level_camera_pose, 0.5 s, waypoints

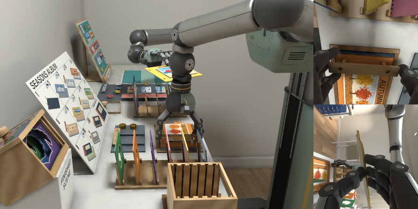R 57 260 1131, 62 0 -79, 0 -100 0, 0, tips 0 -8 144, 23 5 146, 0 5 146, -23 7 146. L 76 424 861, 0 100 -1, -100 0 -5, 115, tips 0 65 145, 23 -52 148, 0 -68 145, -23 -52 148. Base. Camera 471, 0 35 94, 100 -1 0
R514565533562500421500400500000t500500500i500500500m500500500r500500500 L519606465500600499400500495115t500500500i500500500m500500500r500500500 B500500500

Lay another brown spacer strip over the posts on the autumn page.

Rt500526484i500482490m500479488r500485492 L519608465500600499400500495100t500487502m500521503
